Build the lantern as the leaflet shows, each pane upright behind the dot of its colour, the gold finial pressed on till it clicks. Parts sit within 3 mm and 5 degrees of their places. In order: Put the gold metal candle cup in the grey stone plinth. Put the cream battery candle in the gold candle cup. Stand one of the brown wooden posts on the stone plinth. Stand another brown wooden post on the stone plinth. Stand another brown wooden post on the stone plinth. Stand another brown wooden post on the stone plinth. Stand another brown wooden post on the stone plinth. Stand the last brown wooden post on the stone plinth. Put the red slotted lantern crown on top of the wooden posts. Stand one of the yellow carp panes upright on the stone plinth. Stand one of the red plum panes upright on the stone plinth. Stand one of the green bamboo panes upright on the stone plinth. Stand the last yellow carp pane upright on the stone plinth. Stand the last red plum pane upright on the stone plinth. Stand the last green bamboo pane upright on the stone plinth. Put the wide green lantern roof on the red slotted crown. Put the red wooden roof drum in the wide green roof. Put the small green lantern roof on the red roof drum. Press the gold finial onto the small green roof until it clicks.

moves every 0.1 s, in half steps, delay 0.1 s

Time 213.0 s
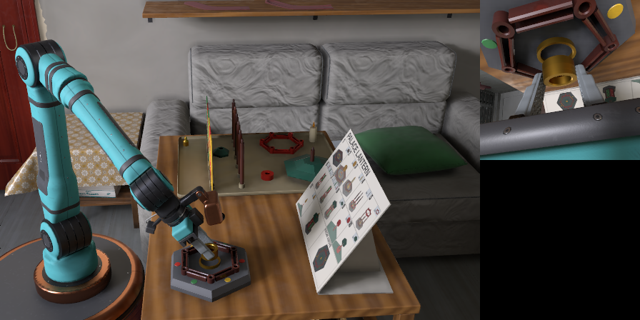C527 R481718540558581505492500600043

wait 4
R500496504
hold
hold
hold
R498508502
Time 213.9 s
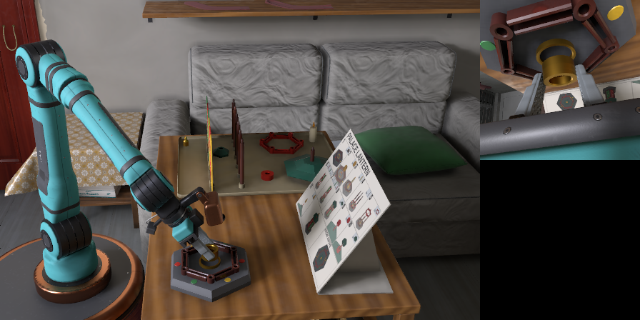C527 R481718541558581505492500600043

R498518502
R498522502
R500518502
R498510502
hold
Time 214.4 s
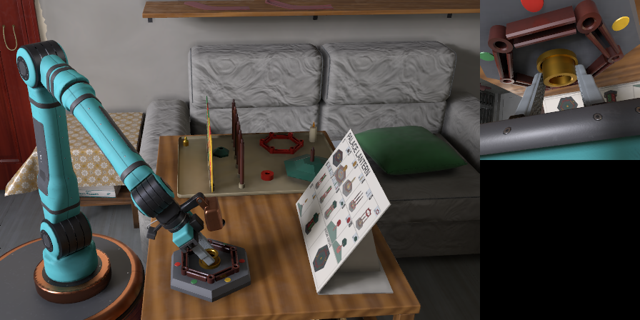C527 R481723541558581505492500600043

R498498502
hold
hold
R500498502500500500514
hold
hold
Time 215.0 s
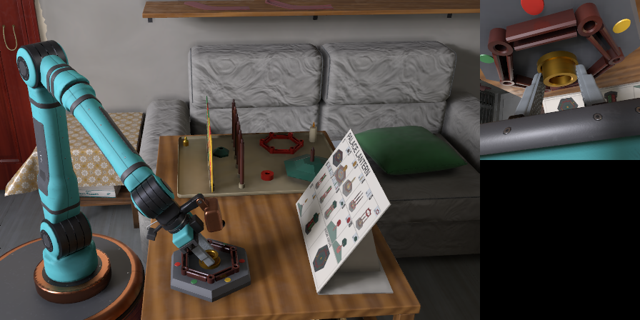C527 R481723541558581505492500600055

hold
R498484502
R498462502
R501440510
R510426523
R522428548
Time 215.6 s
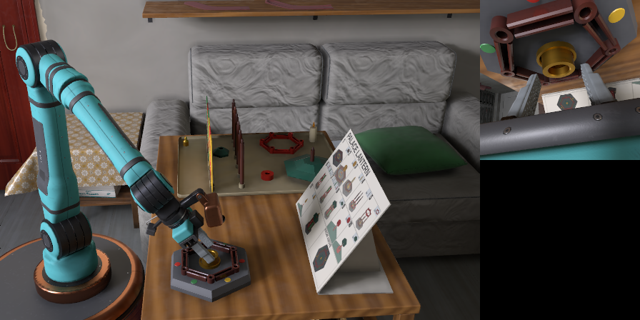C527 R481718541558581505492500600057

R534440575500500502500
R544458598500500504500
R549474610499500508500
R551488614499500510500
R549494614499500510500
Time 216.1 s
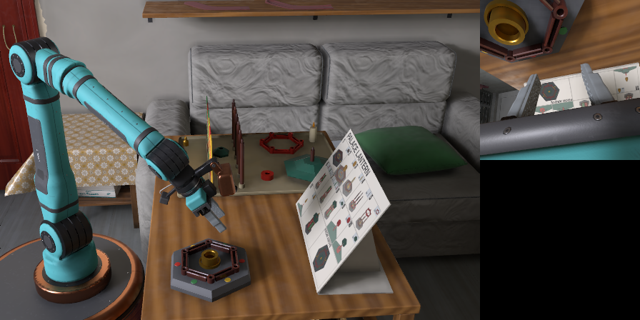C527 R490706558556583504492500600057

R549498614499500510500
R549498614499500510500
R551500614499498510500
R552500614501498510500
R551500614501500510489
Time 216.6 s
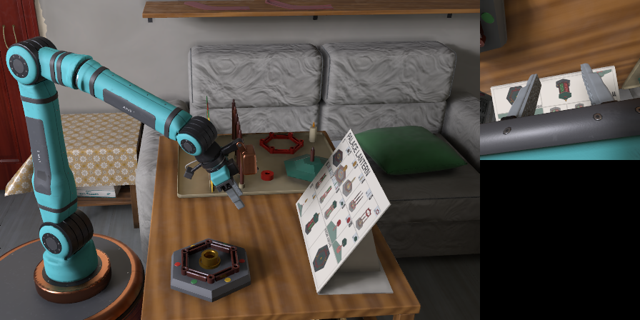C527 R502705585548587503492501600057

R551498615501500510500
R551498614499500510500
R551498614499498510500
R549500614501498510500
R549500614501500510500
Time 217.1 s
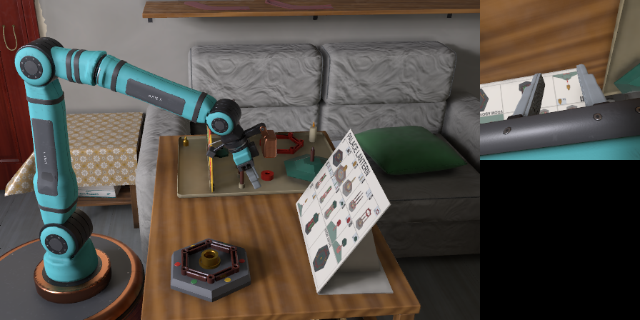C527 R514706611540591502492501600046

R551500615501500510500
R551498614499500510500
R551498612501500512500
R549500612501500512500
R549500612501498510500
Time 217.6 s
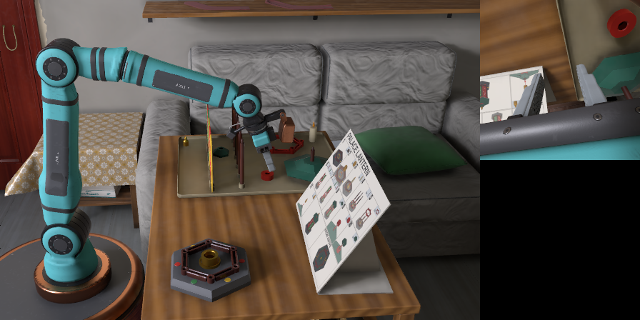C527 R526706638532595502492501600046

R550498612499498510500
R549498612501500510500
R551498613501500510500
R551498613501500510500
R549498612499500510500
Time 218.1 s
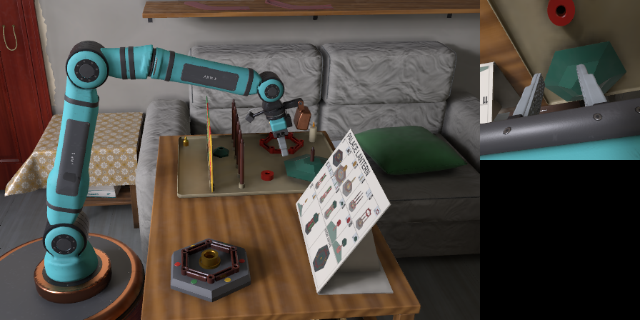C527 R538706664523597501492501600046

R549498612499500512500
R549498610501500512500
R551498610501500510500
R549498610501500510500
R549498612499500510500
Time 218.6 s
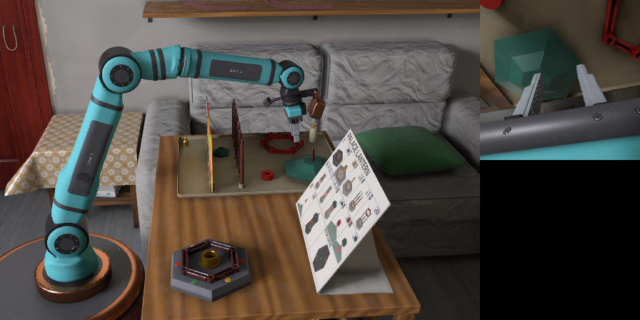C527 R550706691514599501492501600046

R549498612499500510500
R549498612501500510500
R549498610501500512500
R548500608501500512500
R548504606499500510500
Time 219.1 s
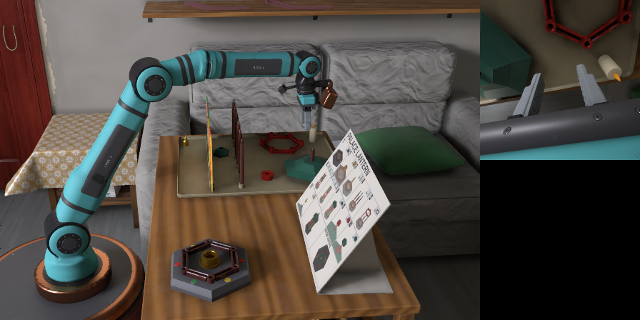C527 R562706718505600500492501600046

R541506592500500506500
R534510575
R522510550
R512510527502500500500
R505506512
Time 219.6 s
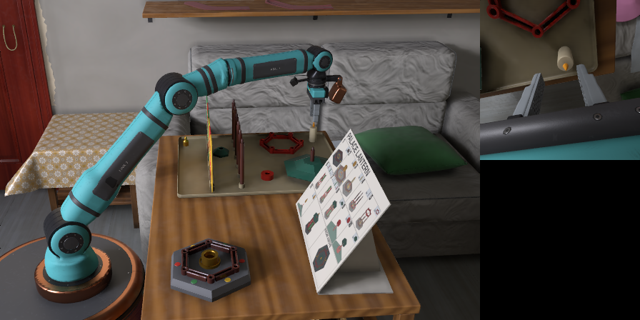C527 R572709738500600499492501600046

hold
hold
hold
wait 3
R496496496
hold
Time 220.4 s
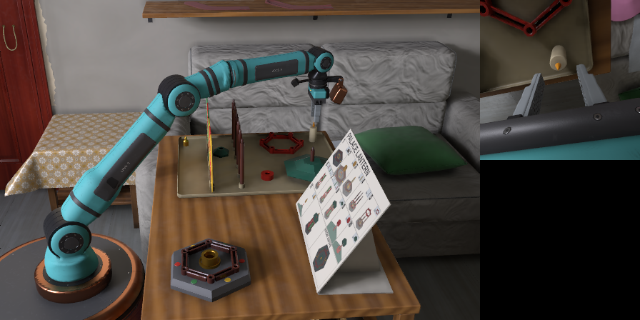C527 R573710740500600500492500600046

hold
R498496498
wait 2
R494518498
R492538497
R492554497
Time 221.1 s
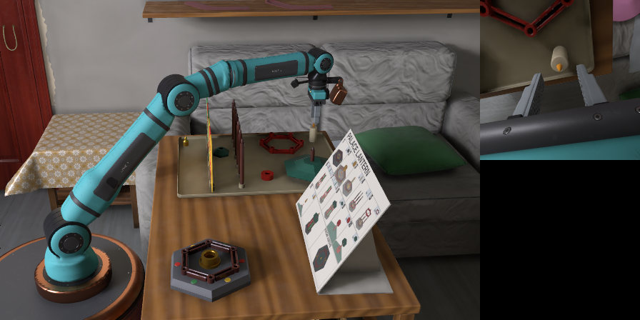C527 R572712739500600500492500600046

R496552500
R496544500
R498532498
R498516498
hold
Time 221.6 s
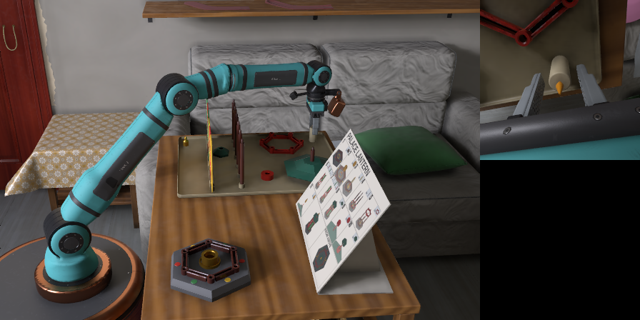C527 R572723739500600500492500600046

hold
R496496500500500500460
R498496498500500500460
R498496498500500500466
R498496498
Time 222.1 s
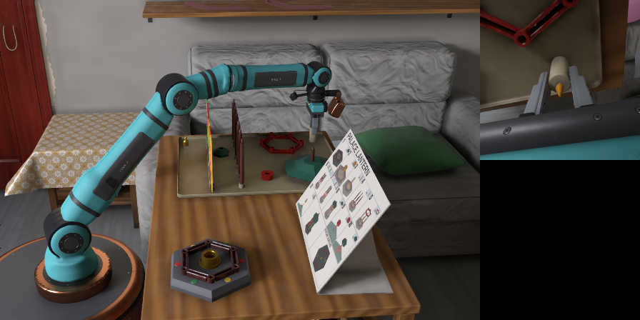C527 R572724739500600500492500600026

hold
hold
R496470498
R495444492
R484424471
R474426444
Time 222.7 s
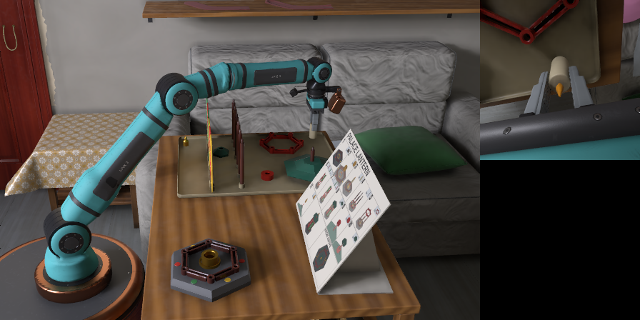C527 R572718738500600500492500600026

R461442417
R452456396
R445474385
R443484383
R443492383
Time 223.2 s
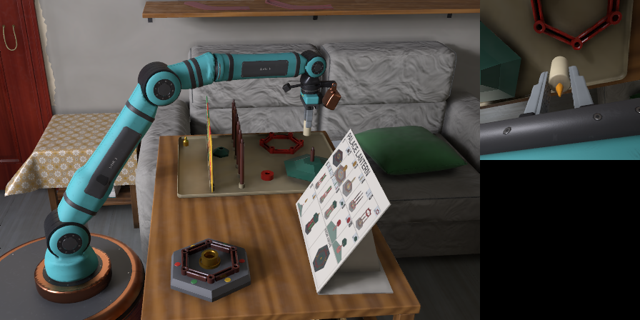C527 R562708717500600500492500600026

R445494383
R445494381
R443494381
R443494381
R443494383
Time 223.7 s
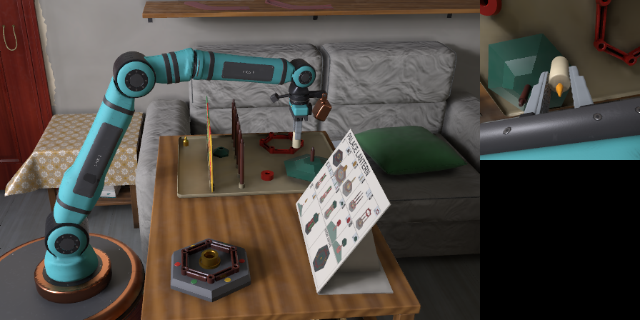C527 R549707690500600500492500600026

R445494383
R443494383
R443494381
R443496381
R443496381
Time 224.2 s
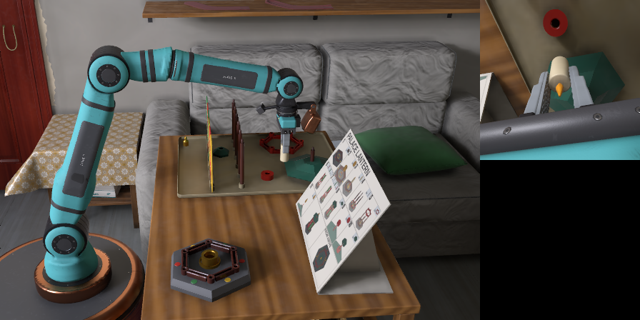C527 R537707662500600500492500600026

R445496383
R445494383
R445496383
R443494381
R443496381
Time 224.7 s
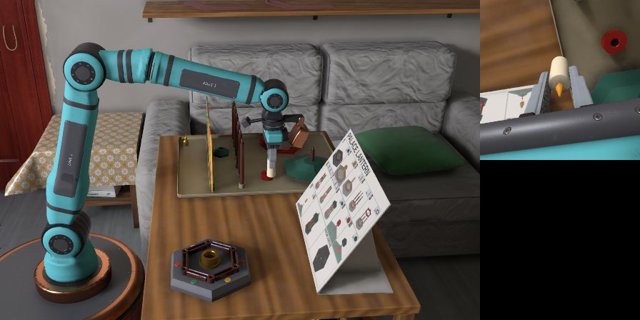C527 R524706635500600500492500600026

R443494381
R445496383
R445496383
R445496383
R443494383
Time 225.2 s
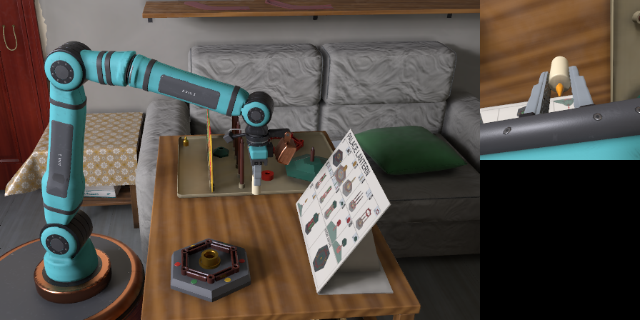C527 R511706608500600501492499600026

R445494383
R445496383
R445496383
R445496383
R445496383
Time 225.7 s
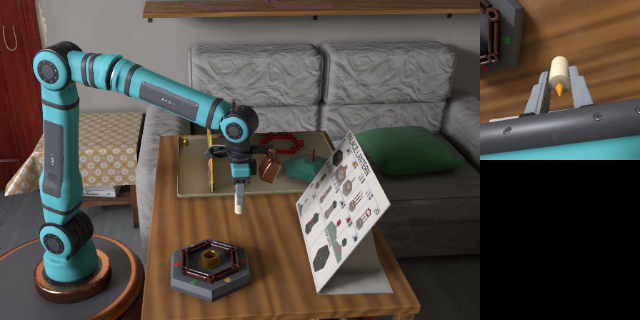C527 R498706580500600501492499600026

R445496381
R445496383
R447498385
R450502394
R459506408
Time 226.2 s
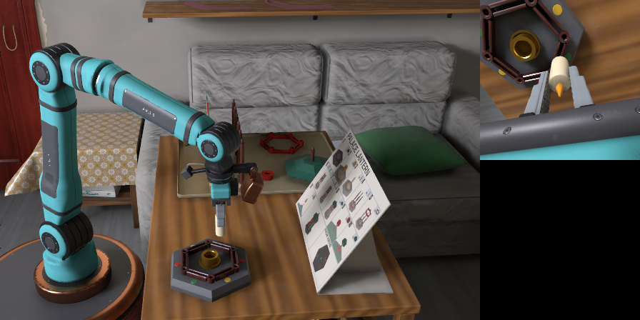C527 R486706553500600501492499600026

R468510429
R479510456
R490510479
R494506494
hold
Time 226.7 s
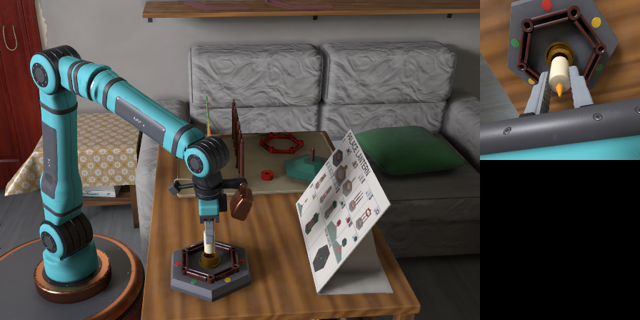C527 R480708540500600500492500600026

hold
R500496502
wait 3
R500498504
R500498506
hold
hold
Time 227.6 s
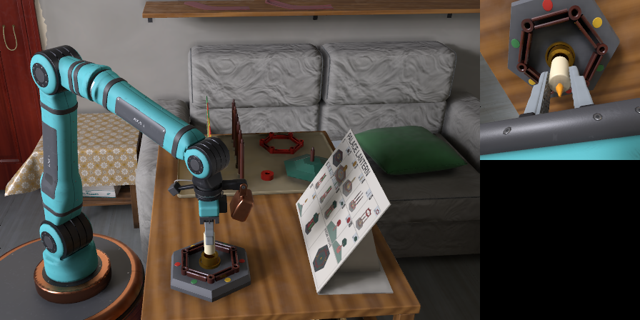C527 R480709540500600500492500600026

hold
R498510502
R498522502
R500528502
R500524502
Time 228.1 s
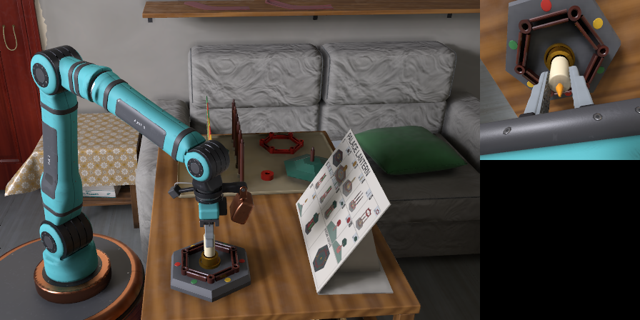C527 R480712540500600500492500600026

R500516502
R498506502
hold
hold
R498498502500500500514
hold
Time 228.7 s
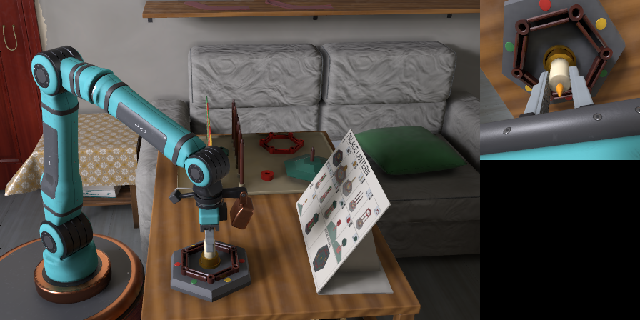C527 R480715540500600500492500600026

hold
hold
R500484502
R500462502
R498440502
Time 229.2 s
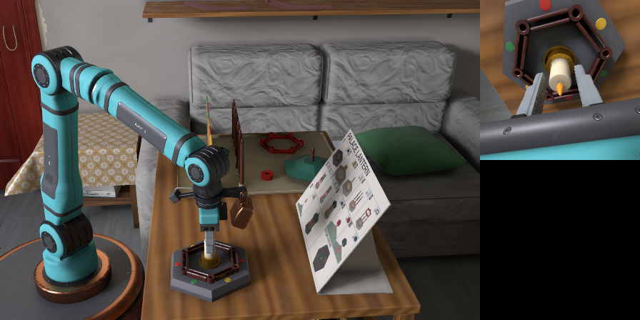C527 R480713540500600500492500600040

R498432502
R499428508
R502424520
R508424545
R514430575
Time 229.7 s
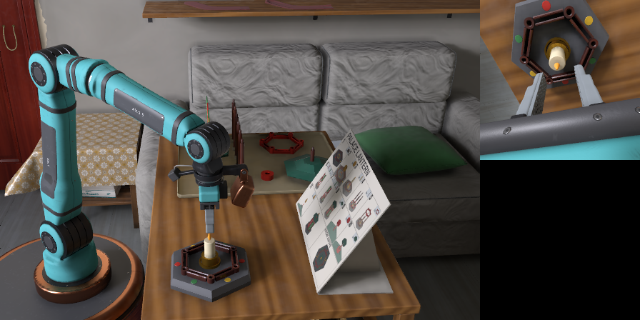C527 R481698542500600500492500600040

R518444602
R521458616
R520470620
R524480622
R524484624500500500492
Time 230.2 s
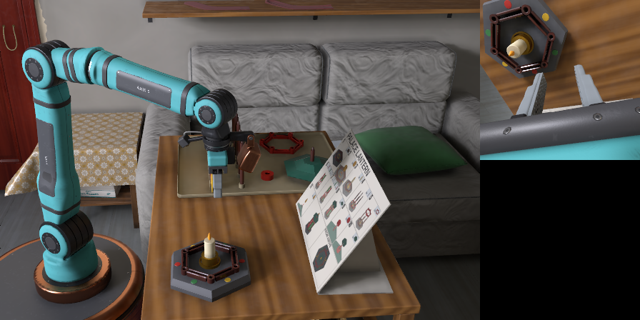C527 R485687566500600499492501600040

R524486626
R522486626
R522486624
R522486624
R524486624
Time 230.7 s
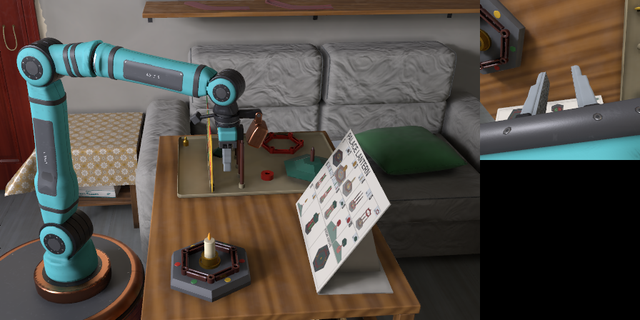C527 R491684595500600499492501600032

R524488624
R524488622
R524488624
R524488624
R522494622
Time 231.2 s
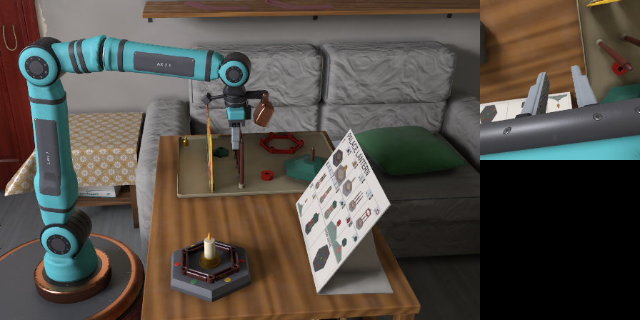C527 R497681624500600499492501600032

R523502616
R518510600
R514520577
R508526549
R504524526
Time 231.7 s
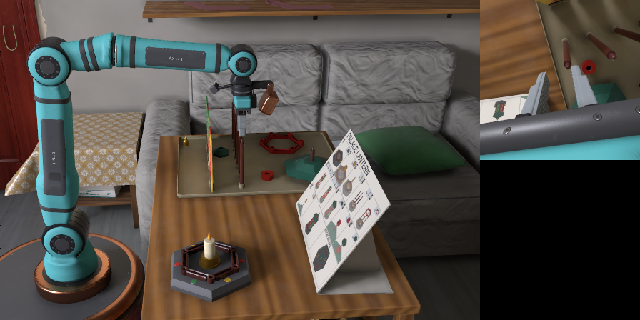C527 R501683647500600499492501600032

R501514508
hold
hold
R498498500
hold
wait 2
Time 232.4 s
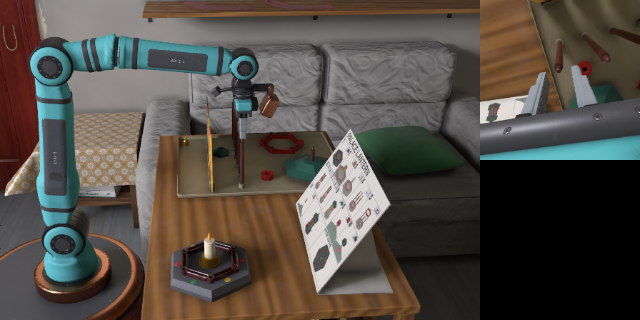C527 R502686650500600499492501600032

hold
R496498496
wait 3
R498516500
R498534500
R498548500
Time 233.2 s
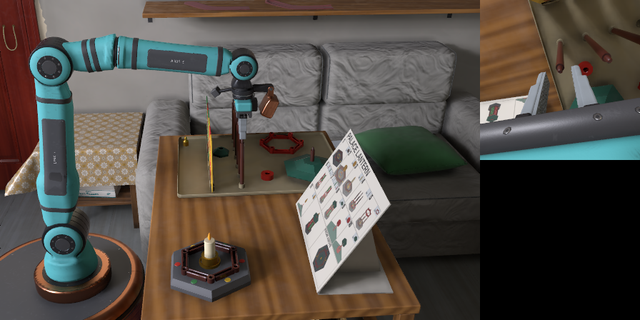C527 R502687649500600499492501600032

R498546498
R496538498
R498524498
R498512500
hold
